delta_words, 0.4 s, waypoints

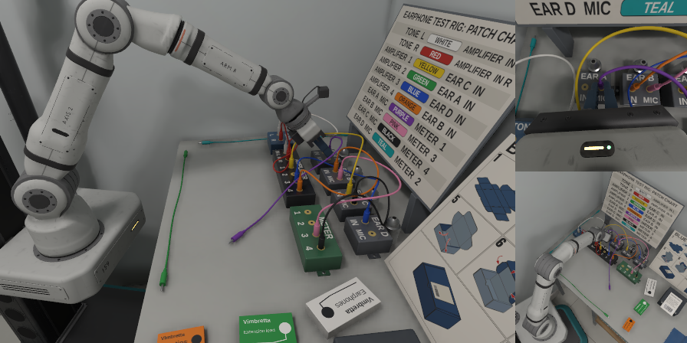R 180 415 770, 63 77 12, 21 -1 -98, 10. Camera 1281, -1 53 85, 100 1 0

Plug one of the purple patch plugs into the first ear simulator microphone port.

R down 18 tipleft 1 close 10
